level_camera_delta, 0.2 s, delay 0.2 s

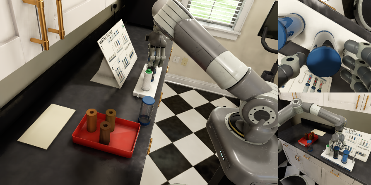R 157 559 1063, 0 100 0, 23 0 -97, 65, tips 0 -45 176, 30 42 178, 0 43 178, -30 43 178. Camera 1640, 8 60 79, 99 -14 0

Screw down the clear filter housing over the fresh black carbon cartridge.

R500500500500403500499t500500500i500500500m500501500r500500500
